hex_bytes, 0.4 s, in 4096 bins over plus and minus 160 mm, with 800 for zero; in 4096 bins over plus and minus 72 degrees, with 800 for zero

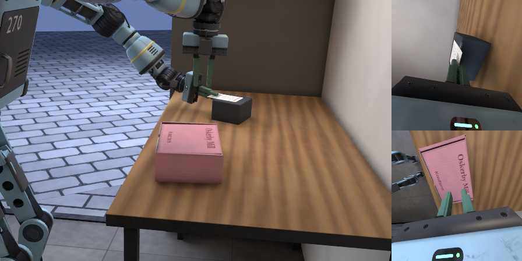R 29 251 1148, -1 100 0, 100 1 1, 22. L 88 405 1622, 87 17 -47, -15 99 8, 3. Base. Camera 480, 2 32 95, 100 -5 0

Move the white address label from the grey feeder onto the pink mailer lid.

800800800800800800CC28007FF8007FB8017F8DC1800800800
